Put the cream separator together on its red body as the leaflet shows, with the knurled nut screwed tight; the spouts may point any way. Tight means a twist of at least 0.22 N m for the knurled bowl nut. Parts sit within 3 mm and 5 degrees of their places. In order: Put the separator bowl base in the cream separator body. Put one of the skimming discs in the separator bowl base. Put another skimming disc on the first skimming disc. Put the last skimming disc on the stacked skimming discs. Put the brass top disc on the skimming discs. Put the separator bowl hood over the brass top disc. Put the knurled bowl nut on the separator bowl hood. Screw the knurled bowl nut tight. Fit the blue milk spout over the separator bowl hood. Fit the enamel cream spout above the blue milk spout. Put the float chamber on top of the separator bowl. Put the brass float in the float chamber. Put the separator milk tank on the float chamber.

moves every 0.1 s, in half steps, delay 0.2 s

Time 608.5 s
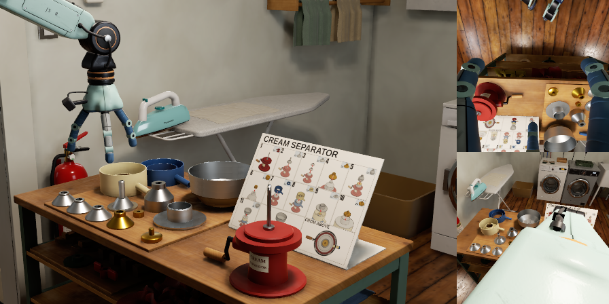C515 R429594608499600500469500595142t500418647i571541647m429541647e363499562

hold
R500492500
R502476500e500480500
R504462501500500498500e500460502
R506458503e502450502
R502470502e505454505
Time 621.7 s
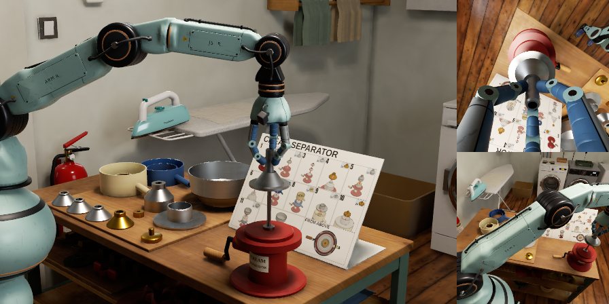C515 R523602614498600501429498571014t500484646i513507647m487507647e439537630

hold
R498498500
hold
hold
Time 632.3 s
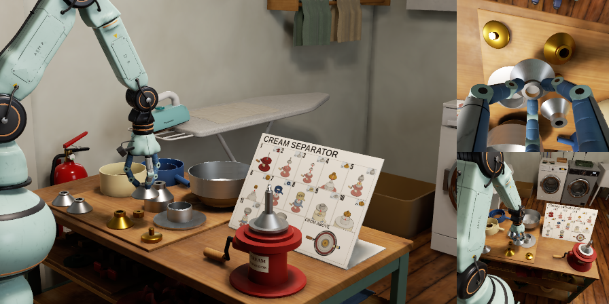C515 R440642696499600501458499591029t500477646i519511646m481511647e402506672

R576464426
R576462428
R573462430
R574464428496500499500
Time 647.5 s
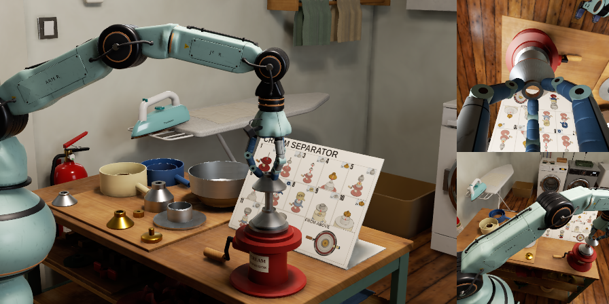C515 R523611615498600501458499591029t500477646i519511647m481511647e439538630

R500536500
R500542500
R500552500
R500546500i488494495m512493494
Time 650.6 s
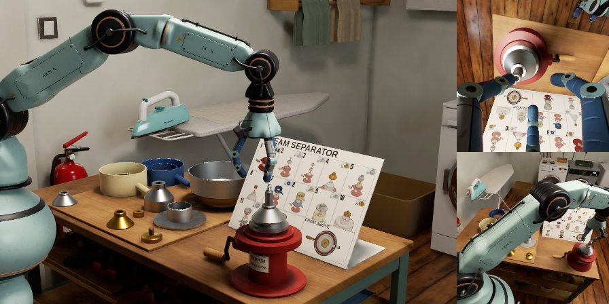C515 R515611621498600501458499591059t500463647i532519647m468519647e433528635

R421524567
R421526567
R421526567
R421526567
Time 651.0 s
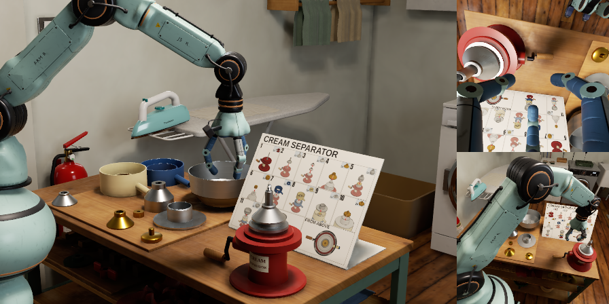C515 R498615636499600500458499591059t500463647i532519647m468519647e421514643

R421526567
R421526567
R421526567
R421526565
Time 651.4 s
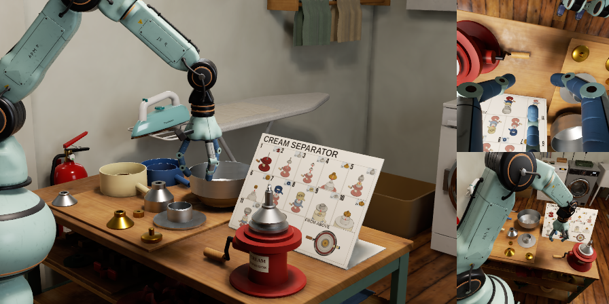C515 R480621651499600500458499591059t500463647i532519647m468519647e412506650

R419526567502500500500
R419526567
R421526567
R423526565
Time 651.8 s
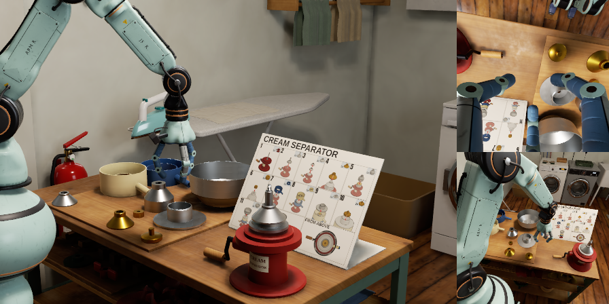C515 R463627666499600500458499591059t500463647i532519647m468519647e404502656

R421526567
R421526567
R419526567
R421526567502500500500
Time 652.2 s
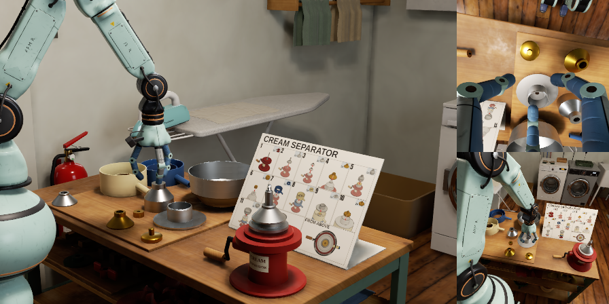C515 R445633681499600500458500591059t500463647i532519647m468519647e398500662

R421526567
R421526567
R421526567
R419528569
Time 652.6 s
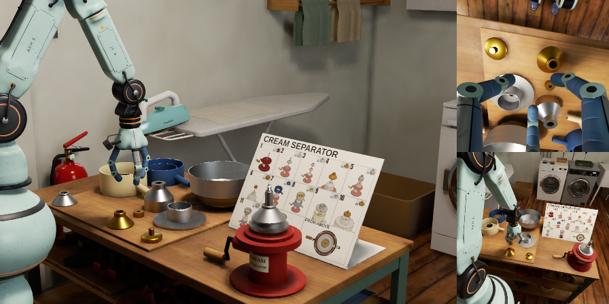C515 R428639695500600500458500591059t500463647i532519647m468519647e393501670

R421526567
R421526567
R421526567
R419528569
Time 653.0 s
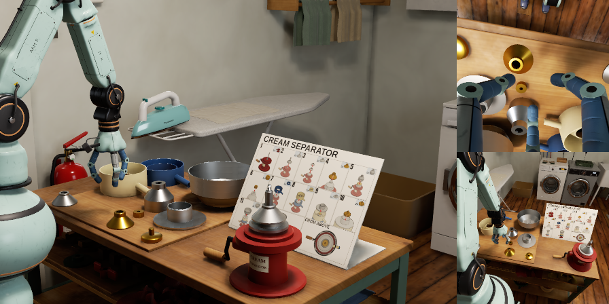C515 R410645710500600500458500591059t500463647i532519647m468519647e389503681

R419528569
R421528569
R421528569
R419528569
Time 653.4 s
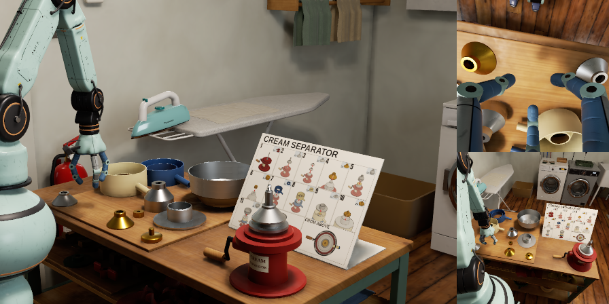C515 R393650725500600500458500591059t500463647i532519647m468519647e382508693

R421526567
R428526562
R438526551
R458526534
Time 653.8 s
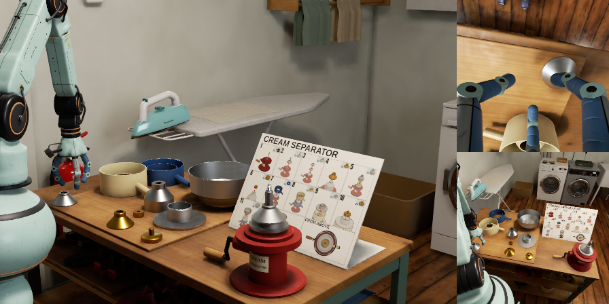C515 R376656740500600500458500591059t500463647i532519647m468519647e372514705

R479522519
R493512509
hold
hold
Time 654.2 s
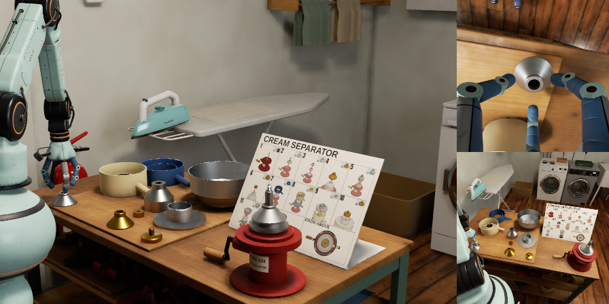C515 R366662748500600500458500591059t500463647i532519647m468519647e367520711

hold
R504514501t500505500i495497500m504497500
R506526503
R504526503t500505500i495497500m504497500
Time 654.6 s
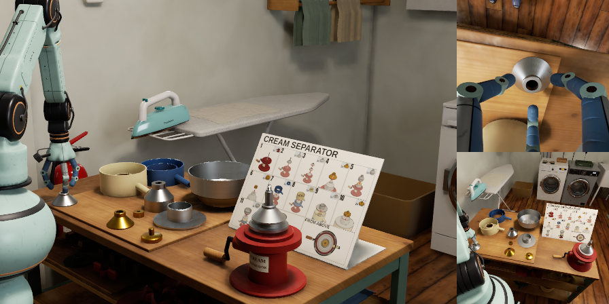C515 R366662748500600500458500591058t500463647i532519647m468519647e367521712

R500518500t500505500i495497500m504498500
Rt500505500i495497500m504498500
Rt500505500i495497500m504498500
Rt500505500i495497500m504498500
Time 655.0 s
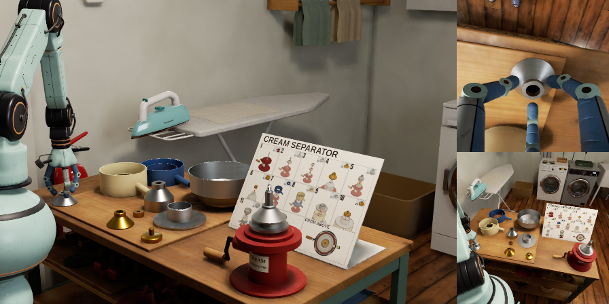C515 R366667749500600500458500591045t500470646i526515647m473516647e367525715

Rt500505500i495497500m504498500
Rt500505500i495497500m504498500
Rt500505500i495497499m504498500
Rt500499500i499500499m504498500
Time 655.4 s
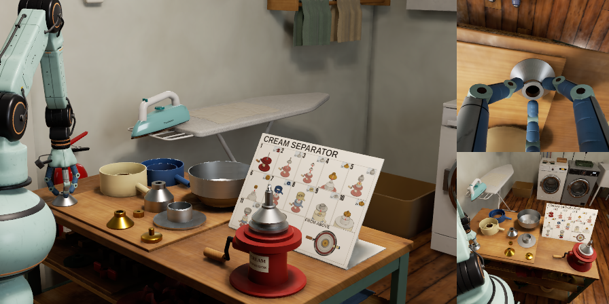C515 R366667748500600500458500591034t500476647i521512647m477513647e367525715

R500502500t500502499i497498498m502499499
Rt500505498i492495497m506497498
Rt500508497i490494496m507496496
R502496498
R511484492m507496497
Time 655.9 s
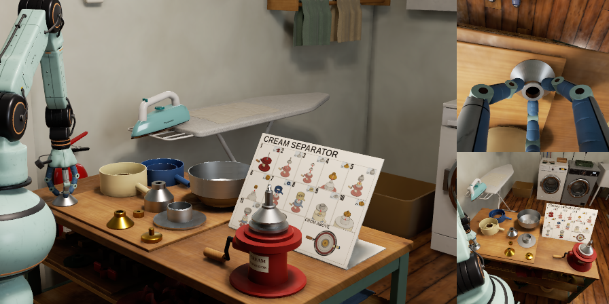C515 R366667748500600500458500591030t500477647i520511647m479512647e367525715

R525468480t500506498
R548462461
R567464443
R576468437
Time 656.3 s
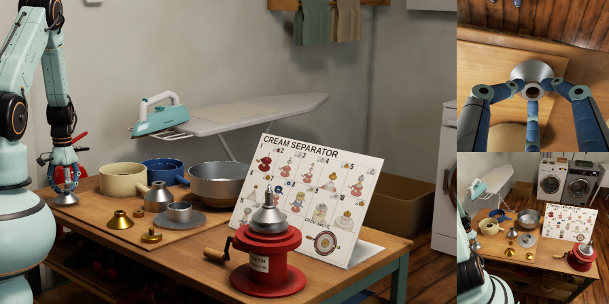C515 R369664746500600500458500591029t500478646i519511647m479512646e369521712

R579468435
R579468435t500508497i490493495m509495496
R579468435498500498500i489492495m510494496
R579468435t500509497m511494496
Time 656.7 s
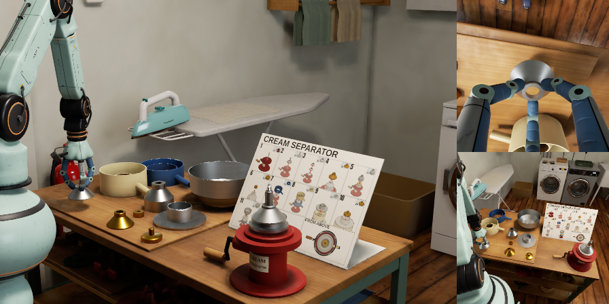C515 R385656733499600501458499591029t500478646i519511647m479512646e378513701

R579470435
R581470433
R581468433t500509496i488492494
R581468433
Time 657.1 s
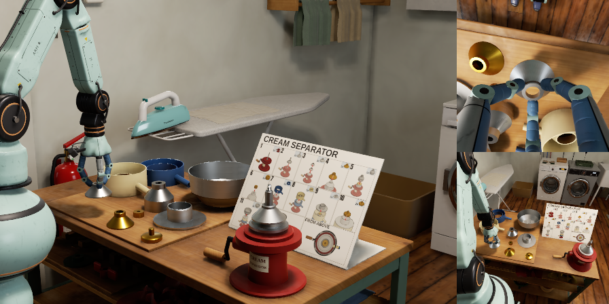C515 R402649718499600501458499591029t500478647i519511647m479512646e386507689

R581468435
R581468435
R579470433
R579470433
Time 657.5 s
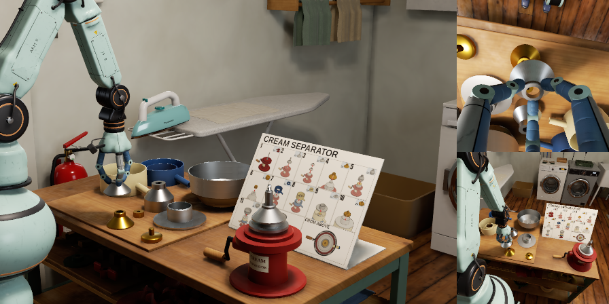C515 R419643703499600501458499591029t500478646i519511647m479512646e392502676

R581468433
R581468433
R581468435
R581468435
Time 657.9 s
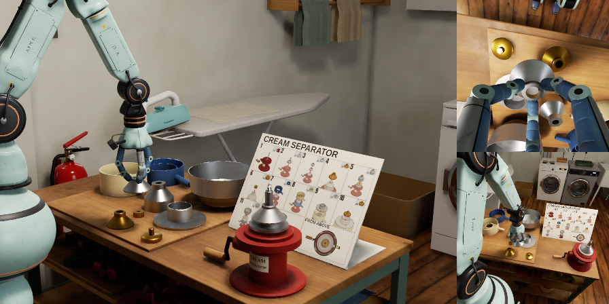C515 R436636689499600501458498591028t500478646i519511647m479512646e395500666

R579470435
R581470433
R581470433
R579468433
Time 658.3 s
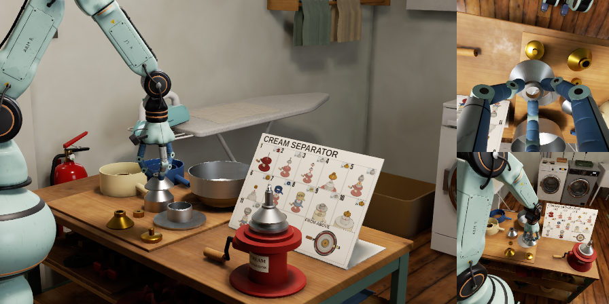C515 R453629674499600501458498591028t500478646i519511647m479512646e399500659

R579468435
R579470435
R579470435t500507497i490493495m509495496
R577470435t500506498i491494496m508496497
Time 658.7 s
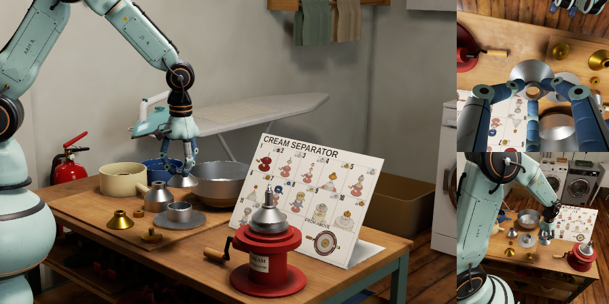C515 R470622659499600501458498591028t500478646i519511647m479512646e405503653

R577470435
R577470435i492494497m507496497
R579470433
R579470433t500507497i491494496m508495496
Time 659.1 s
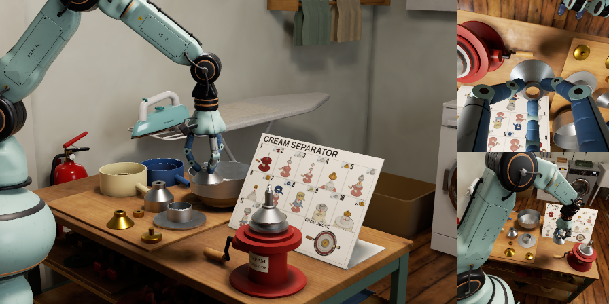C515 R487615645499600501458498591029t500478647i519511647m479512646e414508647

R577470435t500508497i489493495m509495496
R577472435498500500500t500509496i488493494m510494495
R576476437
R574482440498500498500
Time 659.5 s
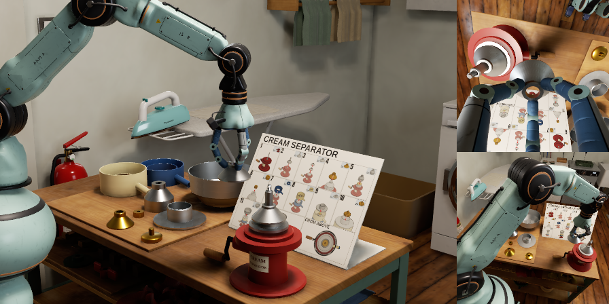C515 R504608630499600501458498591029t500478647i519510647m480512646e424516639

R563490447
R542502462
R523512481
R511508494
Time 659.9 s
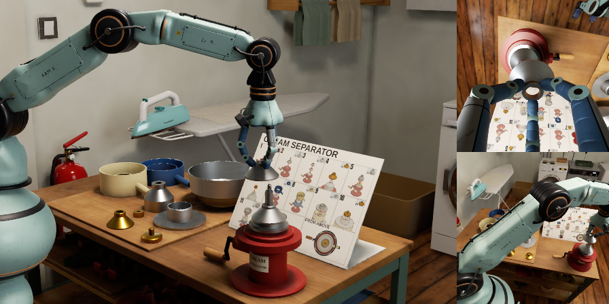C515 R520604617499600501458499591028t500478646i519511647m479512646e436532632

hold
R500500500
hold
R500502500
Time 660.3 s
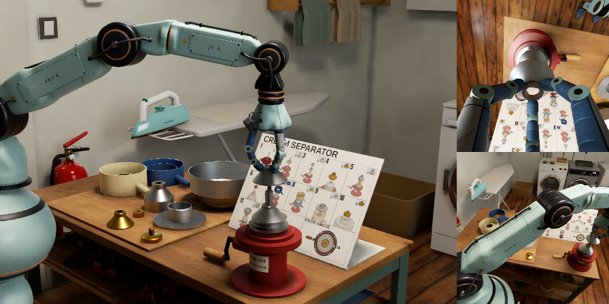C515 R523605614499600500458499591028t500478646i519511647m479512646e439537630

R500516500500500502500
R500532502499500504500
R500544502
R498552500
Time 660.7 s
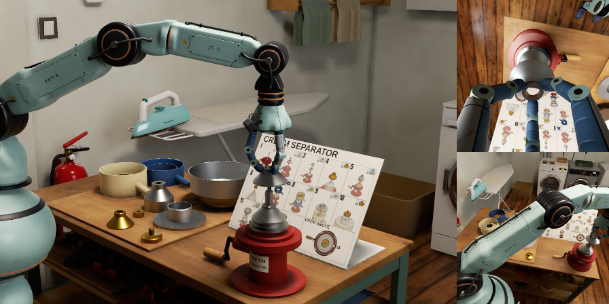C515 R523607614499600500458499591028t500478646i519511647m479512646e439538630

R498542500t500506498i493494496m508497497
R500534500i492493496m508496497
R500536500m507497497
R500542500i492494496m507496497
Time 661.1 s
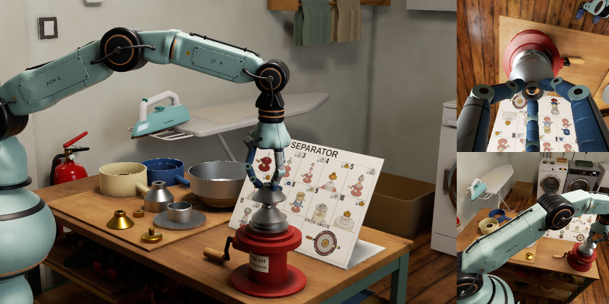C515 R523617614498600500458499591029t500478646i519511647m479512646e440540630

R500536500
R500526500
R500514500
hold
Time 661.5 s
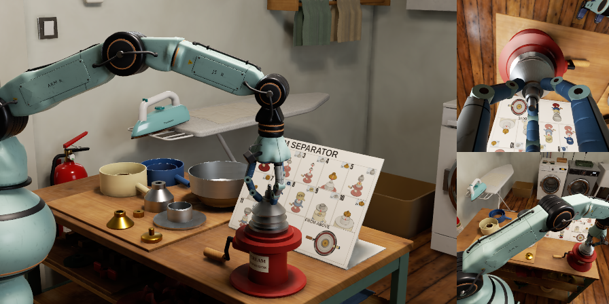C515 R523625614498600500458499591029t500478647i519510647m480512646e441543630

Rt500508497i490494496m508495497
Ri489493495m509495496
Rt500507497i491495496m507496497
Rt500502499i497498499m502499499
Rt500499500i501501500m499501500
Rt500497500i503502500m497502500
Rt500495500i505502500m496503500
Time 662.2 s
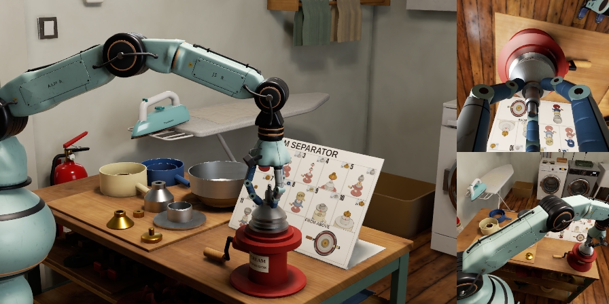C515 R523627614498600500458499591030t500477647i519511647m479512646e442543630

Rt500485500i514508499m487507500
Rt500487500i511507500m490505501
Rt500492500m494503501
Ri502502500
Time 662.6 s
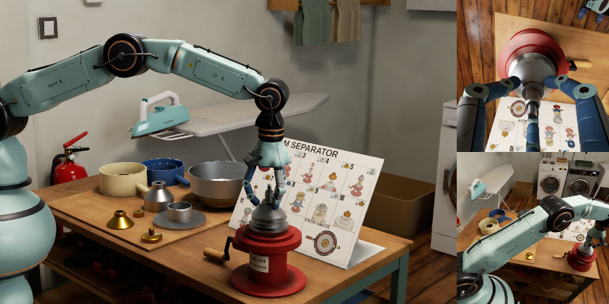C515 R523627614498600500458499591049t500467647i528515647m472517646e442543630

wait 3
R500496500
R500476500
R500450502
R493422505
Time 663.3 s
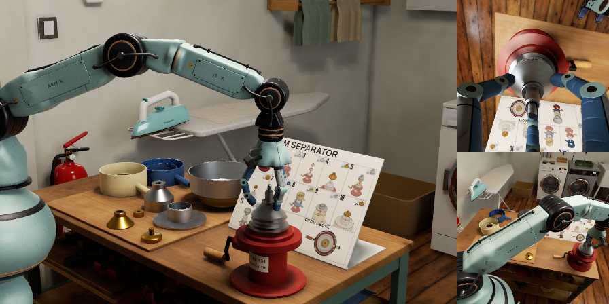C515 R523627614498600500458499591058t500463647i532518647m468518647e442543630

R484410512
R461440533
R433480557
R421510567
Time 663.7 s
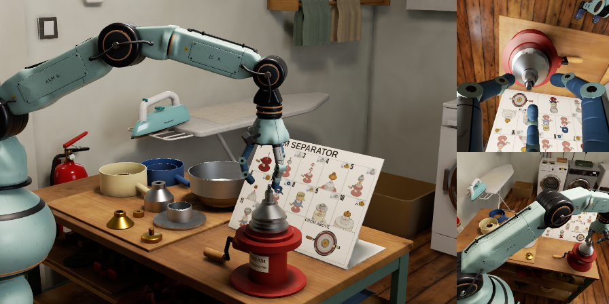C515 R521612615498600500458499591058t500463647i532518647m468518647e438536631

R419526567
R421534565
R421538565
R421538565502500500500
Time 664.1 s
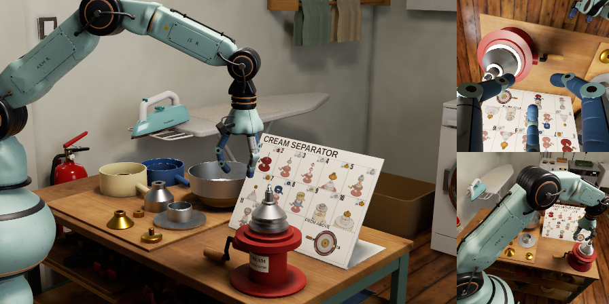C515 R506612629499600500458500591058t500463647i532518647m468518647e426519639

R423538565
R424540563
R424540563
R421540565
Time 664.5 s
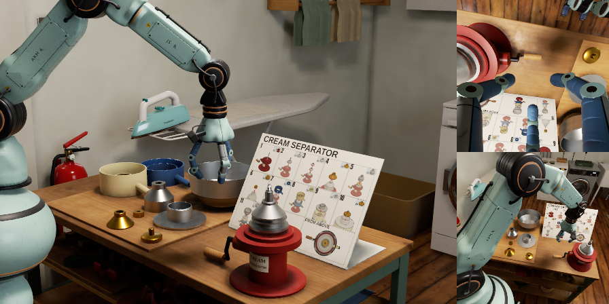C515 R488621643499600500458499591058t500463647i532518647m468518647e417510646

R421540565
R422540563500500500500
R422540563
R423540565
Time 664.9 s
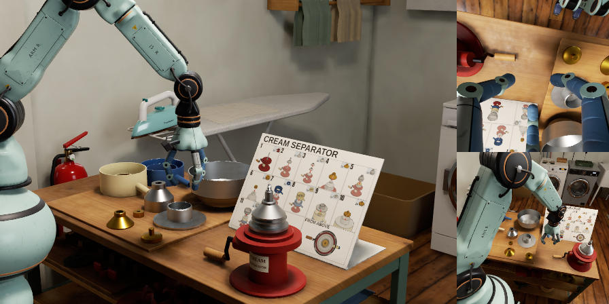C515 R471630658499600500458499591058t500463647i532518647m468518647e411506653

R423540565502500500500
R421540565
R424540563
R422540563
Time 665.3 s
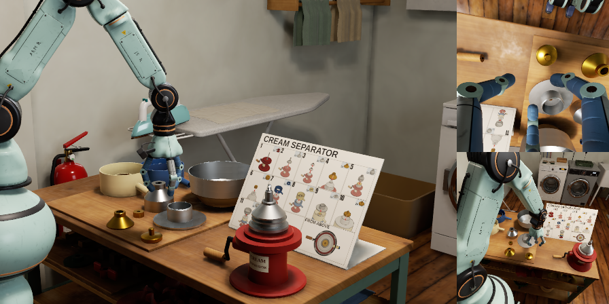C515 R454639672499600500458500591058t500463647i532518647m468518647e407505661

R424540563
R423540565
R421540565502500500500
R429540558
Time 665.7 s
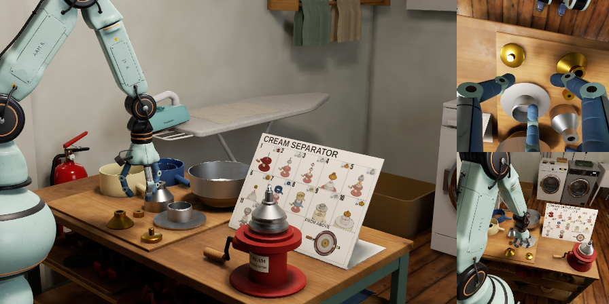C515 R437648686500600500458500591058t500463647i532518647m468518647e404506670

R442540548
R463538531
R484530514
R497516506
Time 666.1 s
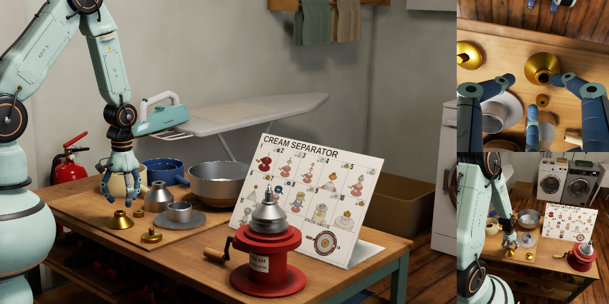C515 R422657699500600500458500591058t500463647i532518647m468518647e402511683

hold
R500500500
hold
R498502500t500505500i496498500m505497500
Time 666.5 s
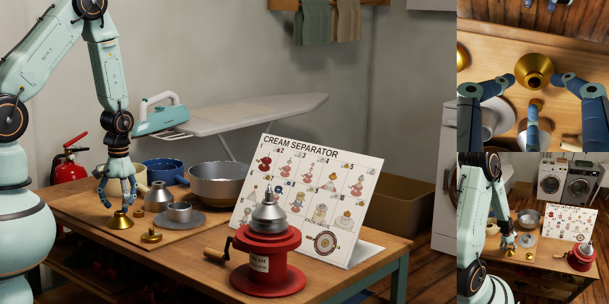C515 R420661701500600500458500591058t500463647i532518647m468518647e404514686

R496514497
R492526497t500505500i496498500m505497500
R494526497t500505500i496497500m505497500
R498518500t500505500i496497500m505497500
